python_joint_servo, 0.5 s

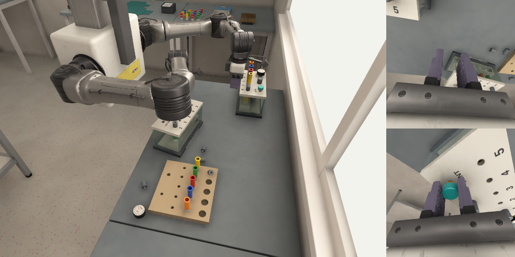R joints 99 10 -97 126 -86 81 -124, 303 36 150, 0 0 -100, 86 -51 0, 24. L joints 92 32 -82 100 94 -99 -106, 520 120 217, 0 0 -100, 10 -100 0, 26. Torso joints 321. Base. Camera 636 -747 739, -24 70 -67, 94 33 1
right.servo_j([1.727, 0.172, -1.690, 2.195, -1.499, 1.408, -2.170])
right.gripper.move(0.024)
left.servo_j([1.610, 0.562, -1.425, 1.748, 1.635, -1.726, -1.850])
left.gripper.move(0.026)
torso.move(0.321)
base.move(0.000, 0.000, 0.000)

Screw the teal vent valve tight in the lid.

right.servo_j([1.761, 0.166, -1.723, 2.189, -1.484, 1.367, -1.009])
right.gripper.move(0.021)
left.servo_j([1.609, 0.562, -1.426, 1.746, 1.633, -1.725, -1.852])
torso.move(0.322)
